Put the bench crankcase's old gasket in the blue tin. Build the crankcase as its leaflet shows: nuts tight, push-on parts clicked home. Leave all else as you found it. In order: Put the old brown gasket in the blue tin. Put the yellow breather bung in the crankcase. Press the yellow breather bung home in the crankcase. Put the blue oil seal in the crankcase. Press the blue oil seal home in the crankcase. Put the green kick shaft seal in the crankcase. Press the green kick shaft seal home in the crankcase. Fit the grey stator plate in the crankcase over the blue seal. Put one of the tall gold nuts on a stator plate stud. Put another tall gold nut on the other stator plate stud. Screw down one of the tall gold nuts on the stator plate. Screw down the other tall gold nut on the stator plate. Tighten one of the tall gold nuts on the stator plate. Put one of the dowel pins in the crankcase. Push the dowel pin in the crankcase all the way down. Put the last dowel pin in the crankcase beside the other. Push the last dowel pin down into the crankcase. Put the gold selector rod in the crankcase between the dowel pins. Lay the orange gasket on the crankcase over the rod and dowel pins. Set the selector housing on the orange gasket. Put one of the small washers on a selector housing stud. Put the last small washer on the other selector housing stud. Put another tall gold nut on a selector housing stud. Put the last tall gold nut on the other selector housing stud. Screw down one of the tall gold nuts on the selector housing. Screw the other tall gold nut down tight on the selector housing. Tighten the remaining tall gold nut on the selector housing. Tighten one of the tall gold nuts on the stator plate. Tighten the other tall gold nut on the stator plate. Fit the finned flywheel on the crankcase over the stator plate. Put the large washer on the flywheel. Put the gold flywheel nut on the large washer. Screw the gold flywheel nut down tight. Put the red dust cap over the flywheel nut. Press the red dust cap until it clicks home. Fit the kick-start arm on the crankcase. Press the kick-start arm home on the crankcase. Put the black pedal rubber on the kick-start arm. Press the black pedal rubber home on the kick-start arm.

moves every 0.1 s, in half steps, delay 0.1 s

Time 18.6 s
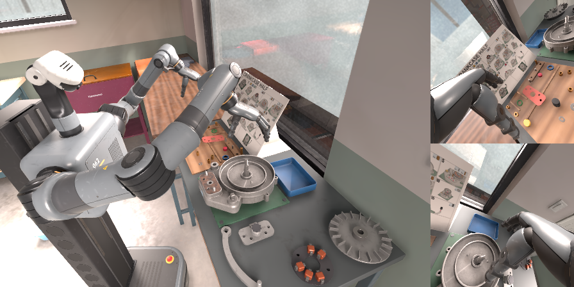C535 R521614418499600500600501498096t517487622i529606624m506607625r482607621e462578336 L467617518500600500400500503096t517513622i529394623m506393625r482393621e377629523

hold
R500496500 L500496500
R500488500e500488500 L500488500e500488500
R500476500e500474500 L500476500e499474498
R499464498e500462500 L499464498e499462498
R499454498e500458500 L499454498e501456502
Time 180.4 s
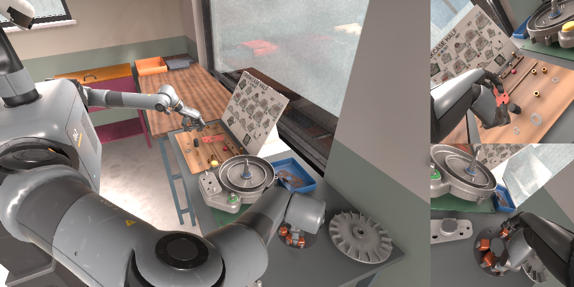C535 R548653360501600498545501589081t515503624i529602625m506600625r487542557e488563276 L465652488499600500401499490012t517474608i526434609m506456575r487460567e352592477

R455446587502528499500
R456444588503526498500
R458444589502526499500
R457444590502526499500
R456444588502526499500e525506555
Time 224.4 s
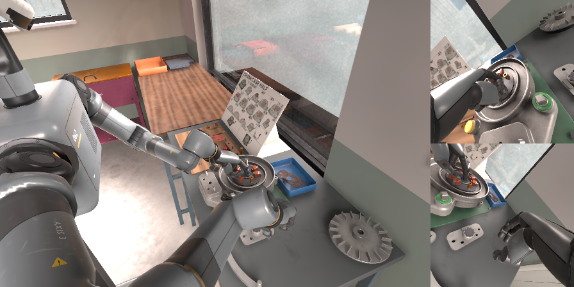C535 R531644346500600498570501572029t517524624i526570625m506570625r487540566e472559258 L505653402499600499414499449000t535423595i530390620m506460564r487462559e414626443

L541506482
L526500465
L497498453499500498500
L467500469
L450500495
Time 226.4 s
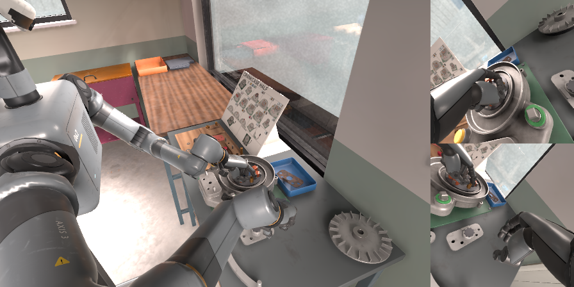C535 R531645347500600498570501572029t517524624i526570625m506570625r487540566e472559259 L511654397499600499414499448000t535423595i530385618m506460564r487462559e419626439

L451500497
L468500529i499505502
L500500547
L531500528i500501500
L546502498i500499500
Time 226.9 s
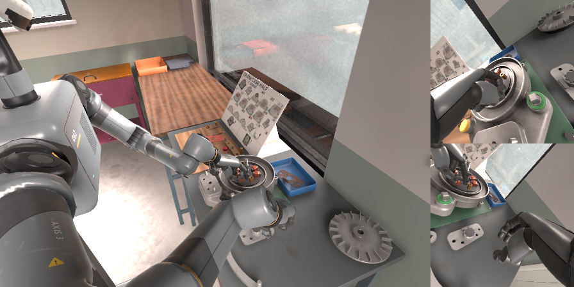C535 R531644347500600498570501572029t517524624i526570625m506570625r487540566e472559258 L507654402500600499414499449000t535423595i529392621m506460564r487462559e416626442

L525500468
L494498452i500499500
L464498468i500502501
L450500498i499505502e472508515
L471500529
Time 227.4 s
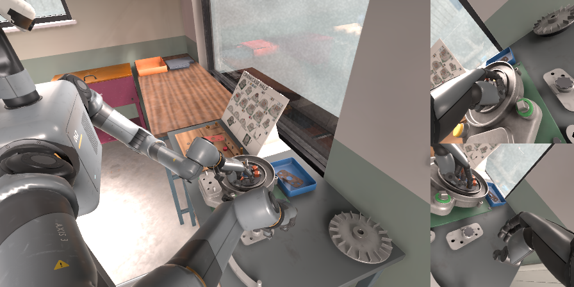C535 R531644346500600499570501572029t517524624i526570625m506570625r487540566e472559258 L505654395499600499414499449000t535423595i530389621m506460564r487462559e416627440

L504502545
L533502527
L545500496
L524500466
L493500455
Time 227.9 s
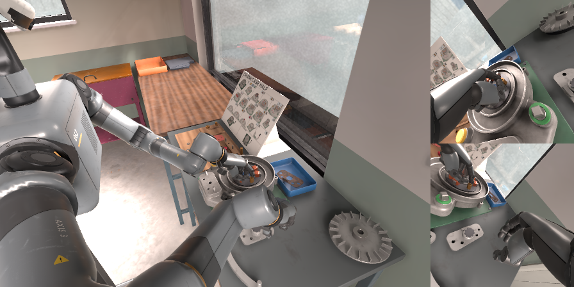C535 R531645347500600498570501572029t517524624i526570625m506570625r487540566e472559259 L511654399499600499415499448000t535423595i530387620m506460564r487462559e419625440

L465498470i500503501
L450500498
L469500530i500504501
L504502545e492494526
L532502525i500500501e518488510
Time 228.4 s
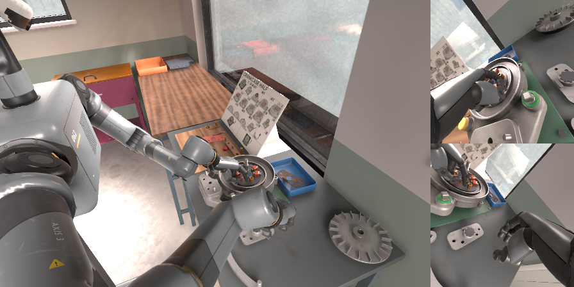C535 R530644347500600498570501572029t517524624i526570625m506570625r487540566e472559258 L505654400500600499414499449000t535423595i529391621m506460564r487462559e414627443

L545500496i500499500
L525498468
L495498454i500499499
L464500468i500502501
L451500497i500505502
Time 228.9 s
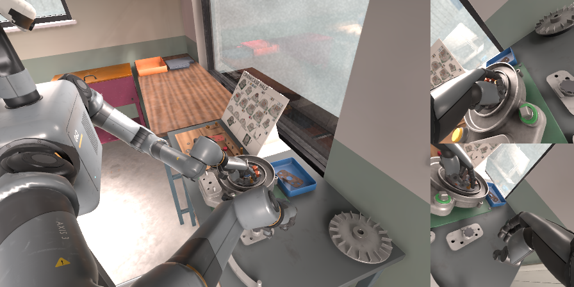C535 R531645346500600499570501572029t517524624i526570625m506570625r487540566e472559258 L508654395499600499414499449000t535423595i530386619m506460564r487462559e418626439

L471500529i499505502
L500502547
L530502526i500501500
L544500499i500499500
L525498468e529490482
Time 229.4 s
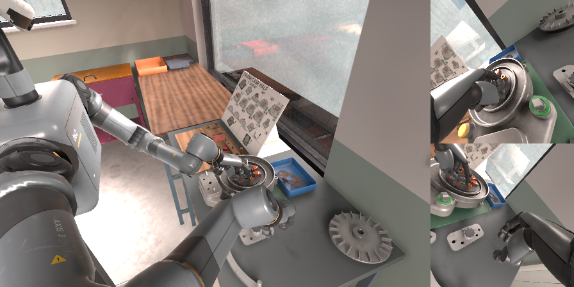C535 R531644347500600498570501572029t517524624i526570625m506570625r487540566e472559259 L510654401499600499414499448000t535423595i529391621m506460564r487462559e417626441

L494498452
L467500469i500502501
L452500499
L469500530i500503501
L499500548i500504501
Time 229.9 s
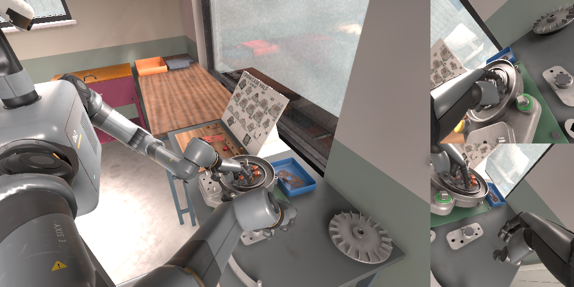C535 R531644346500600499570501572029t517524624i526570625m506570625r487540566e472559258 L505654397500600499414499449000t535423595i530389620m506460564r487462559e415627441

L530502526i500502500
L545502496
L525500468i500499500
L495498454
L466498467e491506496
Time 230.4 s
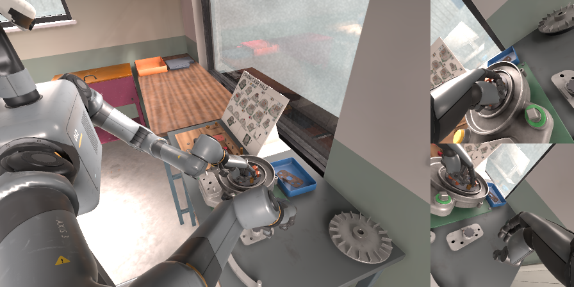C535 R531645347500600498570501572029t517524624i526570625m506570625r487540566e472559259 L511654397499600499414499448000t535423595i530384618m506460564r487462559e419626439

L450500495i500505502
L469500530i500505502
L499500548i500504501
L530500526i500501500
L544502499
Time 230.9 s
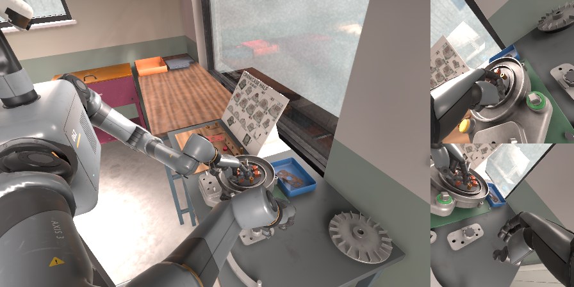C535 R531644347500600498570501572029t517524624i526570625m506570625r487540566e472559258 L507654402499600499414499449000t535423595i529391621m506460564r487462559e416626442

L525500468
L498498452
L489498462i500502501
hold
Li500502501
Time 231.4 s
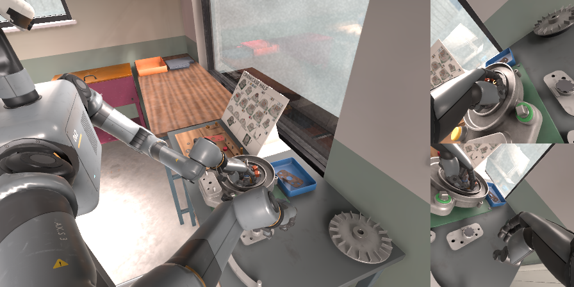C535 R531644346500600499570501572029t517524624i526570625m506570625r487540566e472559258 L510654394500600499414499449000t535423595i530389620m506460564r487462559e419626438

hold
hold
hold
L500490496
L500482496
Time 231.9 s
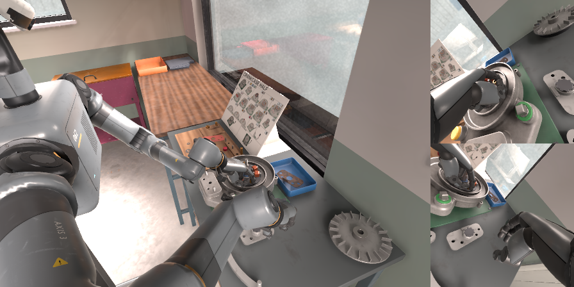C535 R531644346500600498570501572029t517524624i526570625m506570625r487540566e472559258 L510653394499600499414499449000t535423595i529391621m506460564r487462559e420626438

L498476504
L492474514e502494515
L485482526
L482494532
L485500528
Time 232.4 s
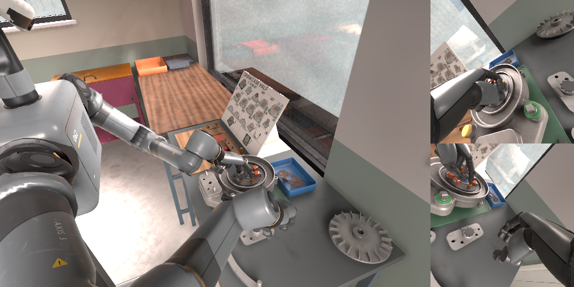C535 R531644346500600498570501572029t517524624i526570625m506570625r487540566e472559258 L507649399499600499414499449000t535423595i529391621m506460564r487462559e418625442

L488500519
L491500512
L495500508
hold
hold
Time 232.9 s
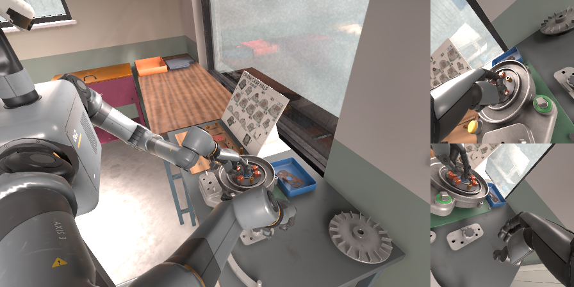C535 R531644346500600498570501572029t517524624i526570625m506570625r487540566e472559258 L505649402499600499414499449000t535423595i529391621m506460564r487462559e415626444

hold
L500486500
L500470500
L500454500
L498442501501502502500
L498440513500508500500
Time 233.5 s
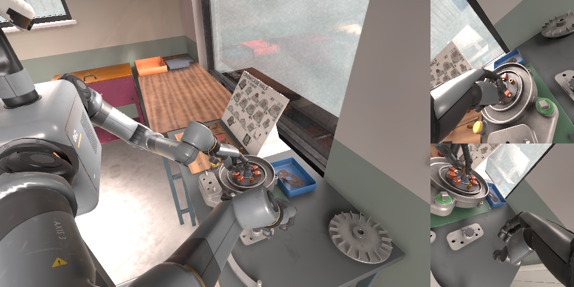C535 R531644346500600498570501572029t517524624i526570625m506570625r487540566e472559258 L505641402499600499414499449000t535423595i529391621m506460564r487462559e418624443

L499452529500518500500
L499474545500526500500e483484545
L498492555500532500500
L499500559500534500500
L498506558500534500500
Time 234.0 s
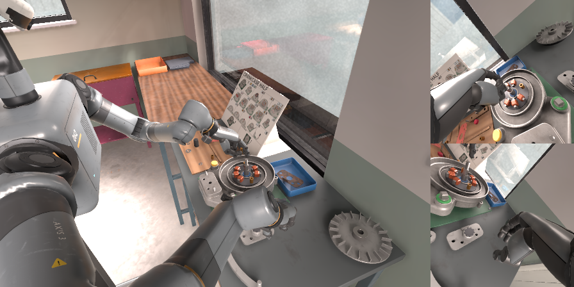C535 R531644347500600498570501572029t517524624i526570625m506570625r487540566e472559258 L505633413499600500405499469000t535423595i529391621m506460564r487462559e413621455

L498514558502536499500
L499524559502536499500
L498532558500534500500
L498538555499532498500
L499536545499526498500
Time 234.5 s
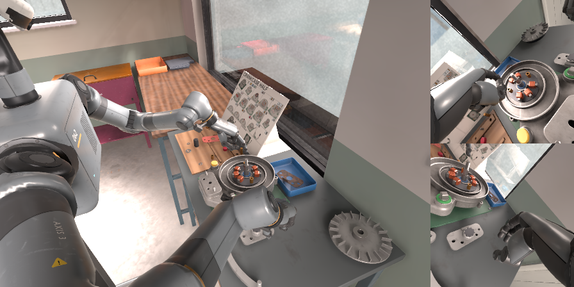C535 R531644347500600499570501572029t517524624i526570625m506570625r487540566e472559258 L504639429499600501400499502000t535423595i529391621m506460564r487462559e400617465

L500530535500520500500
L501526521500512500500
L499526510500506500500
L499520503
L498512501
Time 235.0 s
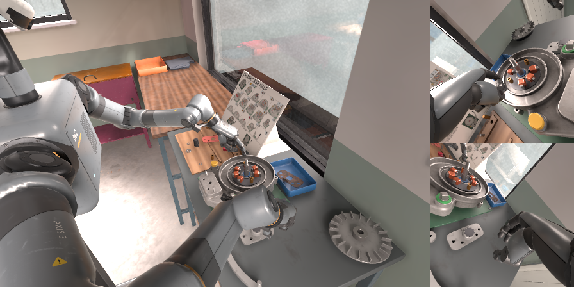C535 R531644346500600498570501572029t517524624i526570625m506570625r487540566e472559258 L504647436499600500401499516000t535423595i529391621m506460564r487462559e397616467

L500504500
hold
hold
hold
L500508500
L500516500
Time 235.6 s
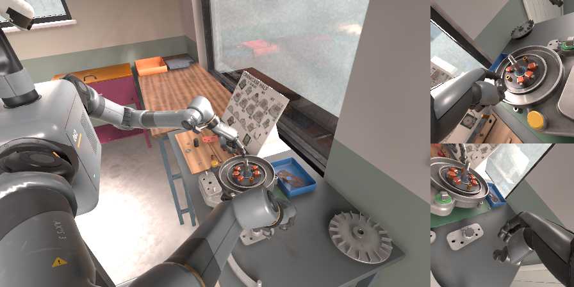C535 R531644346500600498570501572029t517524624i526570625m506570625r487540566e472559258 L505649436500600500401500516000t535423595i529391621m506460564r487462559e396616467

L500524500
L505526497500502500500
L515516479
L521506461
L498500459i500499500
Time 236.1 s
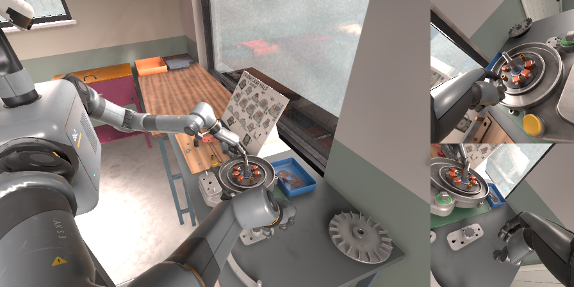C535 R531644347500600498570501572029t517524624i526570625m506570625r487540566e472559259 L507653432500600501401500516000t535423595i529391621m506460564r487462559e399618464

L469500465
L455500495i500504502
L460500527
L496500543
L530502538i500504501
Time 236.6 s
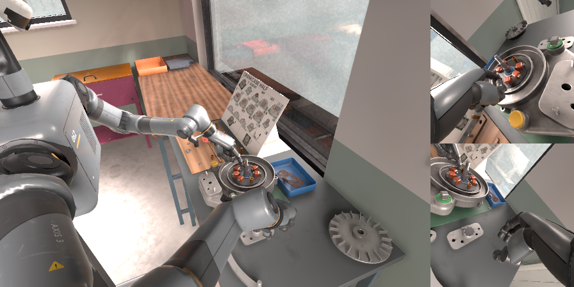C535 R530644346500600499570501572029t517524624i526570625m506570625r487540566e472559258 L501653432500600500401500517000t535423595i530389621m506460564r487462559e394618466

L542502503i500501500
L533500470
L499498461
L466498464500500500500i500498499
L453500496
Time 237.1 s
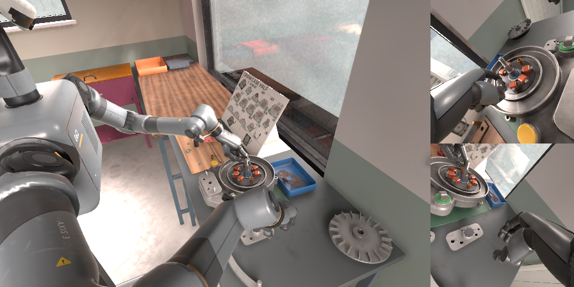C535 R531645346500600498570501572029t517524624i526570625m506570625r487540566e472559259 L505653428499600500401499516000t535423595i530386619m506460564r487462559e398620463

L461500531e463488523
L496500543i500504502
L531502535
L542502500i500501501
L532500468
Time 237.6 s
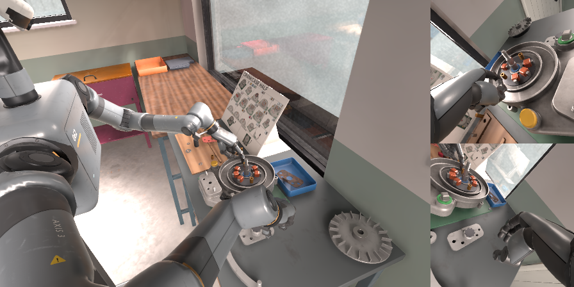C535 R531644347500600498570501572029t517524624i526570625m506570625r487540566e472559259 L506654434499600500401499516000t535423595i529391621m506460564r487462559e398618466

L498498462
L466498467i500499499
L454500498i500503501
L461502531i500505501
L495502541
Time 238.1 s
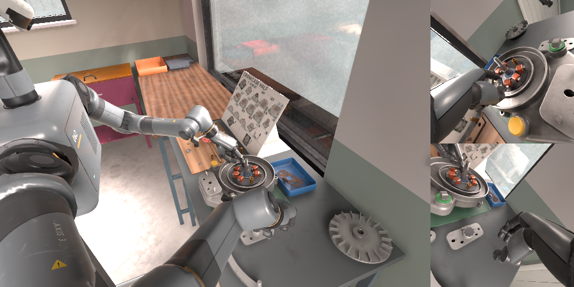C535 R531644346500600499570501572029t517524624i526570625m506570625r487540566e472559258 L501653430500600500401500517000t535423595i530389620m506460564r487462559e394619466

L530502533i500503501
L542502500i500499500
L533500470i500499500
L499498461
L466498467
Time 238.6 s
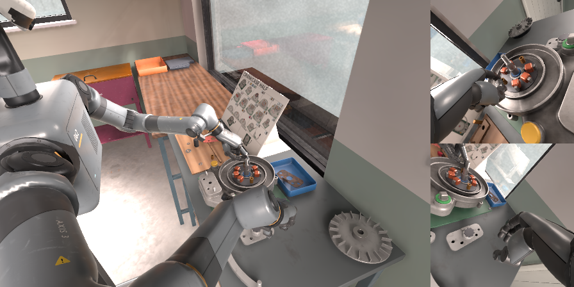C535 R531645347500600498570501572029t517524624i526570625m506570625r487540566e472559259 L507654429499600500401499516000t535423595i530387619m506460564r487462559e400619464

L452500499
L461502531
L497500542i500504502
L530502533
L542502500i500501500
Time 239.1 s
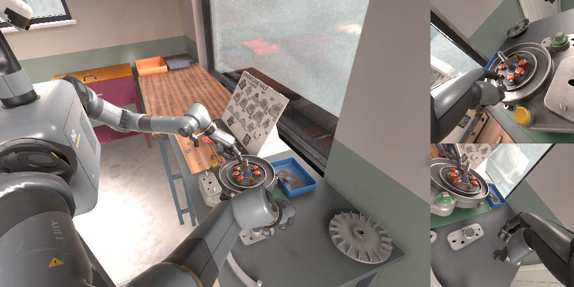C535 R531644347500600498570501572029t517524624i526570625m506570625r487540566e472559258 L503654434499600500401499516000t535423595i529391621m506460564r487462559e395618466

L532500468i500499500
L499498461
L466498467
L452500499i500501500
L461502531
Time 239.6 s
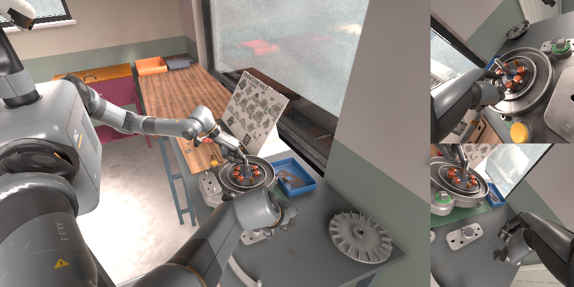C535 R531644346500600499570501572029t517524624i526570625m506570625r487540566e472559258 L503654428499600500401499517000t535423595i530387620m506460564r487462559e396619464

L497502542i500502501
L531502535i500504501
L542502500i500502501
L532498468
L498498462
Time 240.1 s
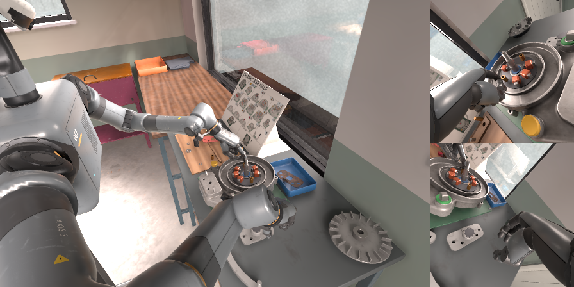C535 R531645347500600498570501572029t517524624i526570625m506570625r487540566e472559259 L508654432499600500401499516000t535423595i529390621m506460564r487462559e400618464

L466498467
L454500498i500502501
L461502531i499505502
L496502543
L531502535
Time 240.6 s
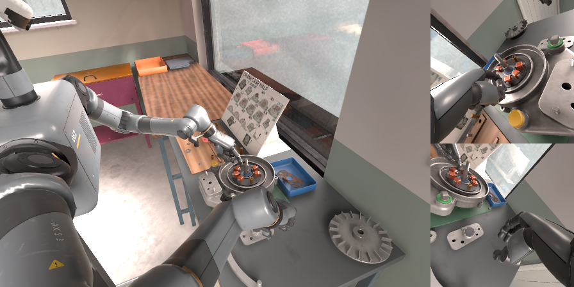C535 R530644346500600499570501572029t517524624i526570625m506570625r487540566e472559258 L501654433500600500401500517000t535423595i530390621m506460564r487462559e394618466

L542502500
L533500470
L498498462
L466498467
L454500498i500503501
